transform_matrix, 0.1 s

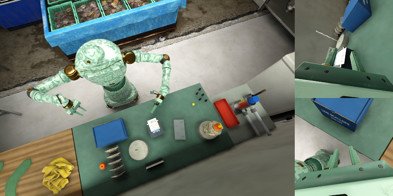R 453 -243 169, 34 34 -88, 70 -71 0, 32. L 599 282 111, 62 -76 -21, -35 -2 -94, 42. Base. Camera 876 187 1225, -34 8 -94, 31 95 -3
right matrix: 0.622 0.705 0.342 0.453 0.619 -0.710 0.337 -0.243 0.480 0.002 -0.877 0.169; gripper: 0.032
left matrix: -0.705 -0.349 0.618 0.599 -0.653 -0.022 -0.757 0.282 0.277 -0.937 -0.212 0.111; gripper: 0.042
base: 0.000 0.000 0.000

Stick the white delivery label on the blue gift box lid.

left matrix: -0.705 -0.349 0.618 0.615 -0.653 -0.022 -0.757 0.284 0.277 -0.937 -0.212 0.099
